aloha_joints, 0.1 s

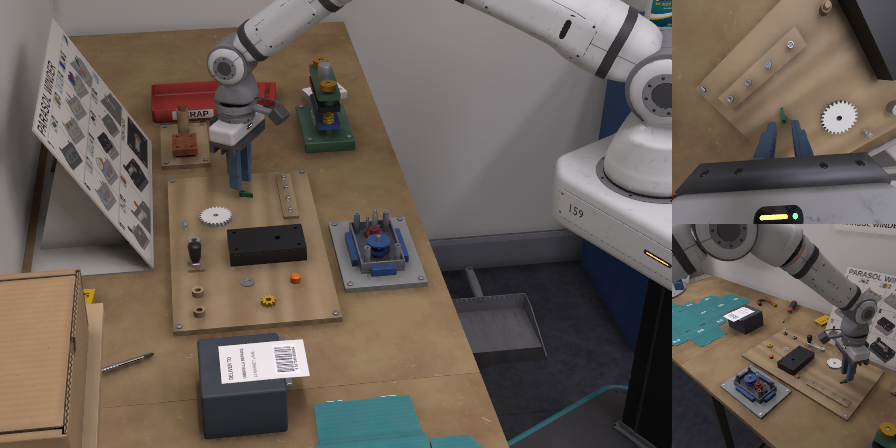R joints 54 63 68 0 49 7, 453 -548 35, -1 1 -100, 88 47 0, 21. Torso joints 525. Base. Camera 1316 889 1020, -50 -67 -54, -80 60 0
[0.948, 1.096, 1.193, -0.002, 0.861, 0.129, 0.19, 0.525, 0.000, 0.000, 0.000]

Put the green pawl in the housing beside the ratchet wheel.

[0.948, 1.101, 1.192, -0.002, 0.858, 0.128, 0.19, 0.524, 0.000, 0.000, 0.000]
